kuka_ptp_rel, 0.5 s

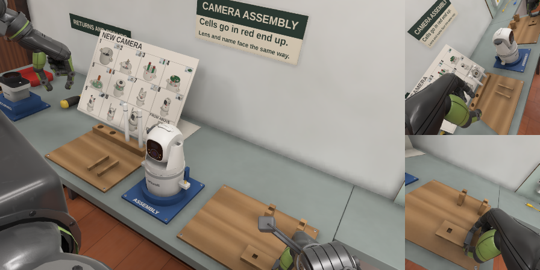R joints 72 67 -96 113 57 -33 53, 459 -213 24, -6 30 -95, 98 22 0, 15, tips 16 25 124, 15 65 126, 7 44 70, -10 40 62, -21 39 56. L joints 130 110 -101 126 98 -83 -3, 313 407 236, 0 1 -100, -92 39 0, 15, tips 15 -26 124, 15 -68 126, 6 -43 74, -10 -40 66, -21 -39 60. Torso joints 457. Base. Camera 26 -361 608, 61 56 -55, 71 -70 7

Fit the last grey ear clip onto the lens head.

R: PTP_REL {A1 2.23, A2 0.93, A3 1.16, A4 1.61, A5 3.22, A6 -2.59, A7 -1.49}
R: GRIP(0.0)
R: SET_thumb({thumb_x -1.0, thumb_y -6.0, thumb_z 1.6})
R: SET_index({index_x -0.4, index_y 6.0, index_z 2.0})
R: SET_middle({middle_x 0.1, middle_y 0.1, middle_z -2.7})
R: SET_ring({ring_x 0.2, ring_y 1.4, ring_z -2.5})
R: SET_little({little_x -0.5, little_y 0.3, little_z -2.3})
L: GRIP(15.4)
